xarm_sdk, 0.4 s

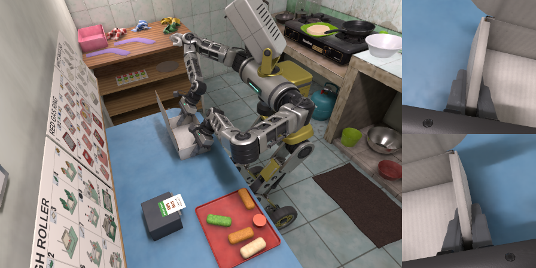R 430 -180 31, 61 1 -79, 0 -100 0, 9. L 435 45 22, 59 1 -81, 1 -100 0, 9. Base. Camera 598 784 832, -20 -70 -68, -93 35 -9
right.set_servo_cartesian([429.8, -180.3, 31.3, -179.7, -37.7, 0.1])
right.set_gripper_position(68)
left.set_servo_cartesian([435.5, 44.8, 21.7, -179.7, -35.9, 0.3])
left.set_gripper_position(69)
base.move(0.0, 0.0, 0.0)

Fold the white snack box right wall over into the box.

right.set_servo_cartesian([431.3, -180.5, 23.4, -180.1, -37.0, 0.3])
right.set_gripper_position(64)
left.set_servo_cartesian([436.7, 44.6, 21.6, -180.4, -37.0, 0.7])
left.set_gripper_position(65)
base.move(0.0, 0.1, 0.0)
